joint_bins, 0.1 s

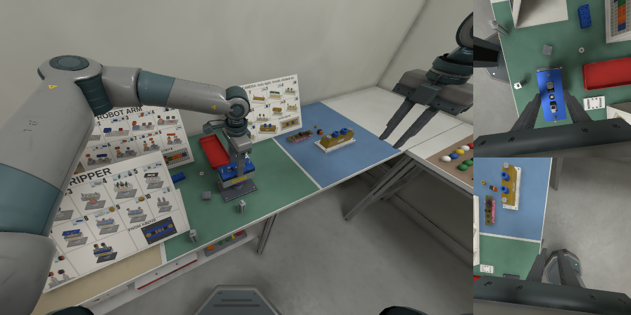R joints 110 70 -88 110 -76 107 108, 499 -440 307, 0 0 -100, -91 -42 0, 28. L joints 99 16 -104 103 -84 77 20, 550 0 132, 0 0 -100, 91 42 0, 58. Torso joints 728. Base. Head 0 46. Camera 136 -2 613, 69 0 -72, 0 -100 0

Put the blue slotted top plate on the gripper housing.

128 128 128 128 128 128 128 57 128 128 128 128 128 128 128 151 128 128 128 128 128 128
